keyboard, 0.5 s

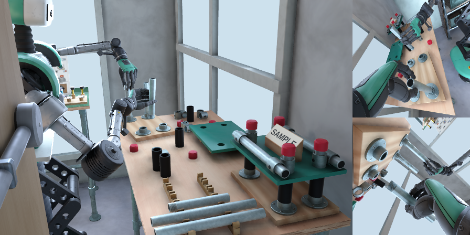R -115 384 1400, 87 1 50, -50 1 87, 17, tips 15 30 124, 20 62 125, 4 62 125, -12 63 122, -27 59 109. L -255 371 1620, 0 100 0, -64 0 77, 22, tips 15 -28 124, 25 -65 125, 7 -66 125, -9 -41 58, -22 -40 52. Base. Camera 566, -1 32 95, 100 3 0

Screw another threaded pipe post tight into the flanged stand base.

R> x15 L> a1 r1 s1 q44 z8 thumb 0 6 0 index 0 -5 0 middle 0 -4 0 ring 0 1 3 little 0 0 2
